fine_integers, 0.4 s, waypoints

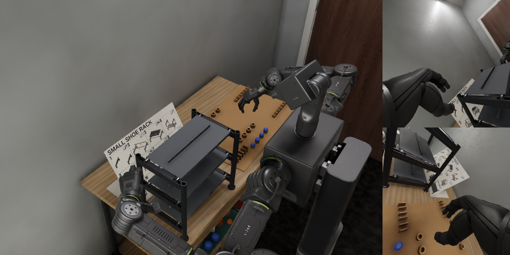R 419 -333 231, 2 2 -100, 77 64 3, 40, tips 13 13 104, 20 65 105, 5 66 105, -8 34 55, -19 34 49. L 408 414 442, 30 -61 -73, -61 47 -64, 31, tips 8 -18 104, 18 -61 105, 4 -62 105, -8 -34 56, -18 -33 50. Base. Camera -205 983 1407, 44 -60 -67, -81 -59 0
41950,-33263,23091,13243,28425,407,4010,1273,1287,10416,2022,6529,10505,516,6584,10519,-847,3415,5531,-1858,3374,4896,40816,41387,44234,-11229,26628,-11336,3087,776,-1796,10393,1778,-6129,10514,352,-6156,10485,-792,-3354,5559,-1765,-3281,4985,0,0,0

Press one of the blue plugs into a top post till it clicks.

38366,-45035,12177,10065,29774,56,3984,1279,1286,10417,2020,6534,10503,511,6537,10494,-847,3417,5544,-1845,3374,4900,40827,41381,44231,-11230,26626,-11328,3056,786,-1749,10409,1762,-6202,10488,352,-6150,10488,-798,-3355,5502,-1748,-3284,4979,-2,7,2
